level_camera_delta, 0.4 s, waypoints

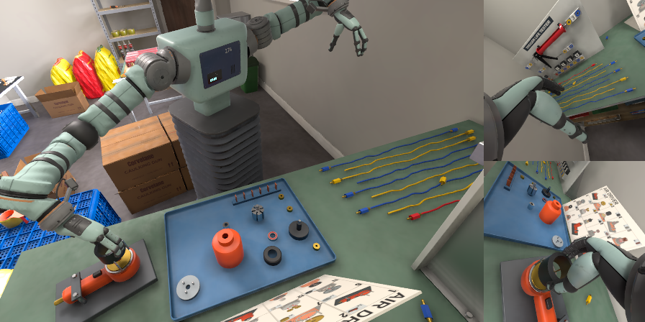R -364 479 298, 0 100 3, 94 1 -35, 51, tips 13 7 104, 20 70 105, 5 71 105. L 309 247 813, 0 100 0, -68 0 74, 81, tips 13 10 103, 18 -89 104, 3 -90 105. Base. Camera 609, -6 64 77, 100 10 0

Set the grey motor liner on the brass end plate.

R500510501500500500485t501520498i499489499m500490498 B500500500
